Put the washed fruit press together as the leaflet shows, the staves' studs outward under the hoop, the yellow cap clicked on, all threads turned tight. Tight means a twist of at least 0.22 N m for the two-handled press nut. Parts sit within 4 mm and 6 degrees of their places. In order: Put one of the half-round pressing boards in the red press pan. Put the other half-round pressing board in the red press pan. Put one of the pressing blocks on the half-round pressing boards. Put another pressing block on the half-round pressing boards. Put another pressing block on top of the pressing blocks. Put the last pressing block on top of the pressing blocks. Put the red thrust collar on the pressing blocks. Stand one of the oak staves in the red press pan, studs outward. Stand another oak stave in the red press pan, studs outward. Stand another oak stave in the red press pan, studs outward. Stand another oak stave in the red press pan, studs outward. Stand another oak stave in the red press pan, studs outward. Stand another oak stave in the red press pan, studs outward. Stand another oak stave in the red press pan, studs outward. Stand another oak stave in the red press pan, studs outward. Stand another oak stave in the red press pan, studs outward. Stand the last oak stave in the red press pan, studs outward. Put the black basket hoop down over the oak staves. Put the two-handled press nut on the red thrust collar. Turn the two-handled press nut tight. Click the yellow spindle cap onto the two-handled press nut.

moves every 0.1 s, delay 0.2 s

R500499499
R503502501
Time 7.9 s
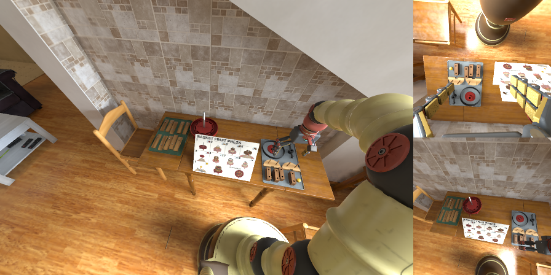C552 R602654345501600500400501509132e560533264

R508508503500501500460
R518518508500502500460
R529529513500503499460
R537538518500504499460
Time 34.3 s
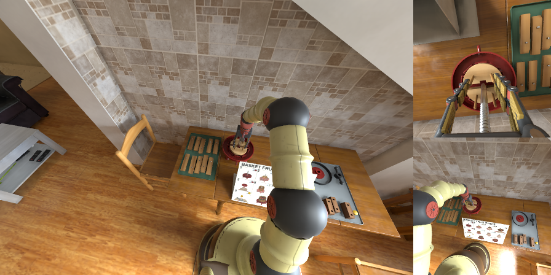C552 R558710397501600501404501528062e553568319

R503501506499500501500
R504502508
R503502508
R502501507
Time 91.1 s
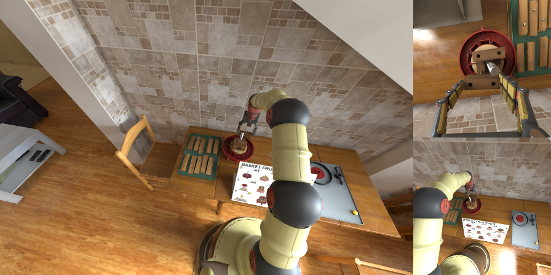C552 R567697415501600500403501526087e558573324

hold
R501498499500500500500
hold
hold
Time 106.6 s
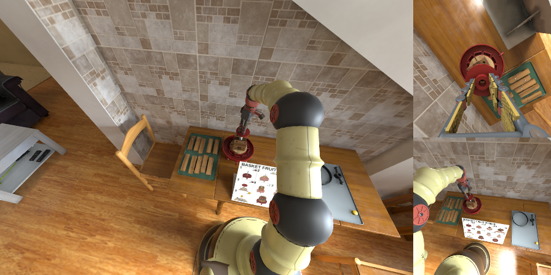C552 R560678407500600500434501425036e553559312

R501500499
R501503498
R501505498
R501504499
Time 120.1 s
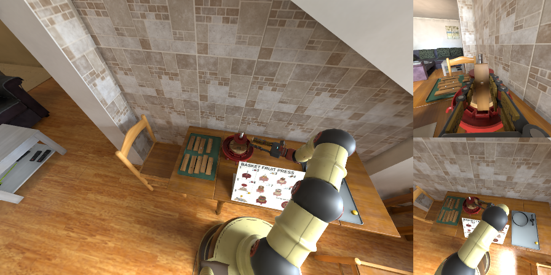C552 R580703396413514548548500587035e609602321

R497501498
R499502498
R499504499
R499505499
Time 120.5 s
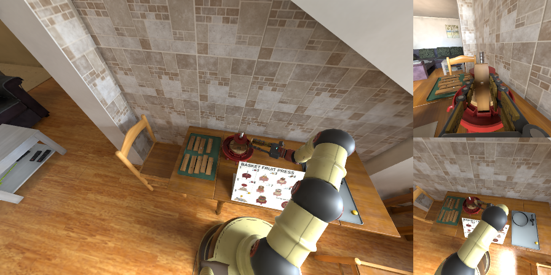C552 R579705395414515548548500587035e609602321

R499503499
R499502499
hold
hold
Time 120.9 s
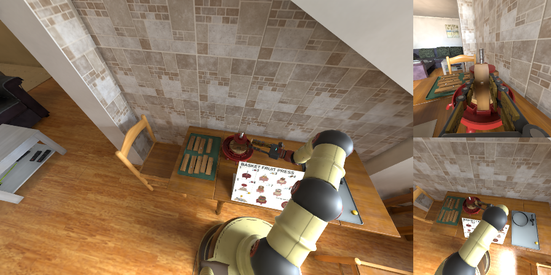C552 R579707395414515548549500587035e609604321

hold
R499502499
R499506499
R499508499
R499508499500500500510
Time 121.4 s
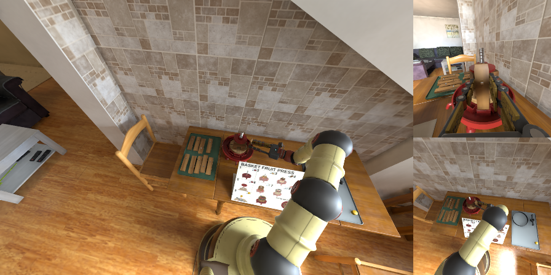C552 R579708395414515548548500587035e609605322

hold
hold
R498501499
hold
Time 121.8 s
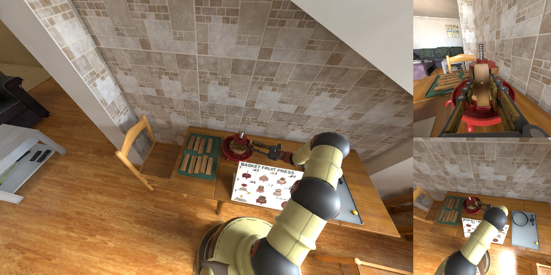C552 R579711395413514548548500588035e610608323

hold
hold
hold
hold
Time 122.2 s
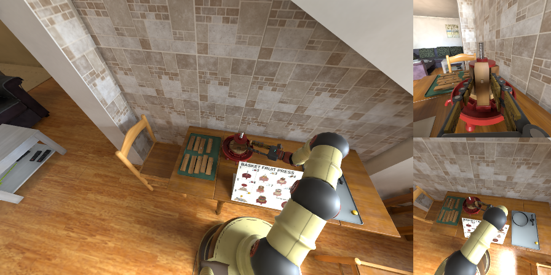C552 R579712395413515548548500588045e610608322

hold
R500496499498500495500
R500493499495500490500
R499488498490500482500
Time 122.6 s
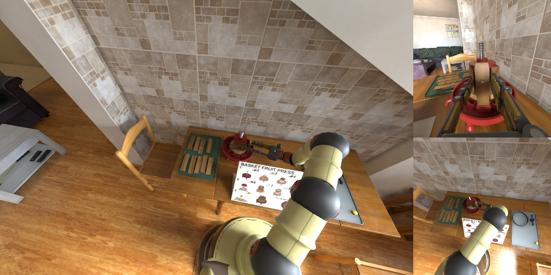C552 R579712395414516548548500587045e610608322

R499486497486500474500
R499483499483500469500
R498483499481500467500
R497485501481499466500
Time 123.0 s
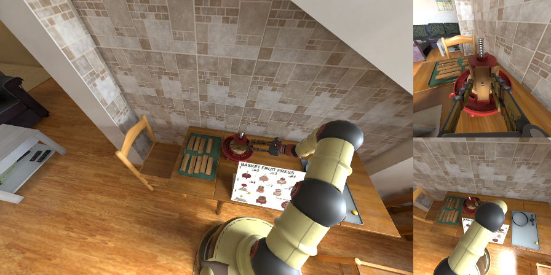C552 R579707394424548543549499587045e602589318

R497487501481499466500
R497490502482500468500
R498492503484500470500
R498495502488500477500
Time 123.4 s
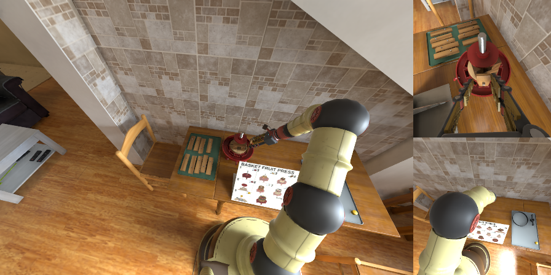C552 R580702395457587524549500587045e583565314

R499496502492500485500
R500498500495500492500
hold
hold
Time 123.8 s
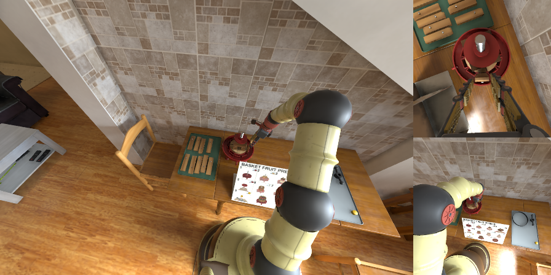C552 R579700396485598510549499587045e570559315

hold
hold
hold
hold
R501499499
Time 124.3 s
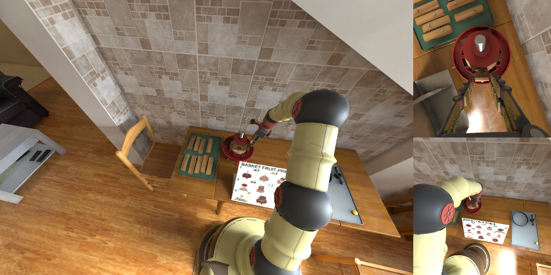C552 R579700396486599509549499587045e568560315

hold
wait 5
R500498498
R500497498500500500483
hold
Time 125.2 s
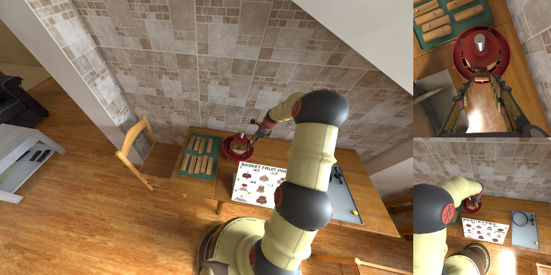C552 R579700396486599509549499587045e569560316

hold
hold
hold
R499498499
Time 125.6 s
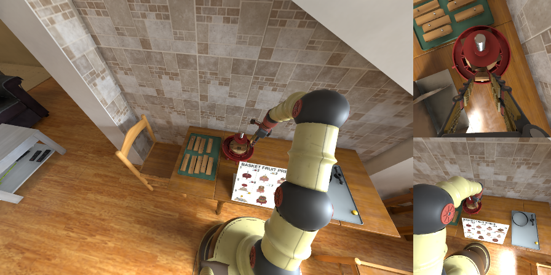C552 R579700396486599509549499587045e569560315

hold
hold
hold
hold
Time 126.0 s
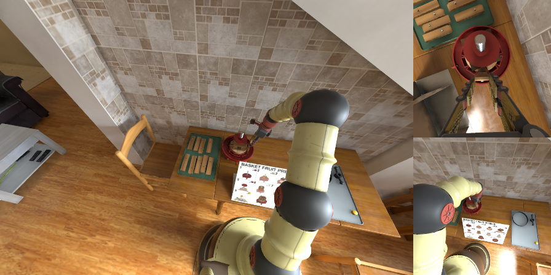C552 R579700396486599509549499587035e568560315

R500498499501500500490
R500495499
R500490499
R500483499
